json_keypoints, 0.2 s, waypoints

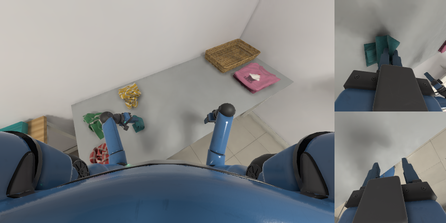R 424 -301 919, 18 0 -98, 0 -100 0, 60. L 461 239 858, 30 -53 -79, 39 -69 61, 11. Base. Head 0 60. Camera 97 0 1626, 50 0 -87, 0 -100 0
{"right": {"points": [403.1, -300.5, 1037.0, 424.2, -260.6, 918.8, 424.0, -341.0, 918.9]}, "left": {"points": [425.2, 303.4, 952.7, 467.6, 228.7, 867.5, 455.1, 250.3, 848.2]}, "base": [0.0, 0.0, 0.000], "head": [0.002, 1.048]}

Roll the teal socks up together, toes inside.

{"right": {"points": [403.1, -300.6, 1037.0, 424.2, -260.7, 918.7, 424.0, -341.1, 918.9]}, "left": {"points": [413.0, 318.2, 936.8, 460.1, 239.5, 858.2, 449.6, 256.7, 839.5]}, "base": [-0.1, 0.1, 0.000]}
